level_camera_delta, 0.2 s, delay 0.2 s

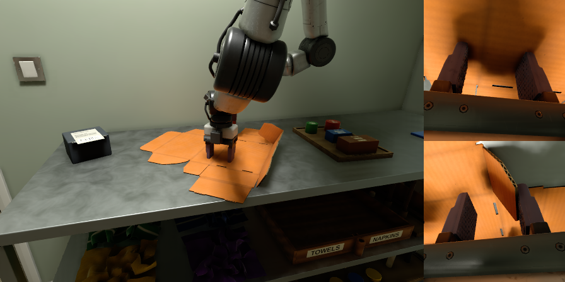R 66 286 898, -2 100 -4, 39 4 92, 50. L 28 332 708, 0 100 0, 92 0 -39, 60. Base. Camera 347, 0 37 93, 100 0 0

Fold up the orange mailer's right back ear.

R481501453504500499481 L502508498500500500501 B500500500
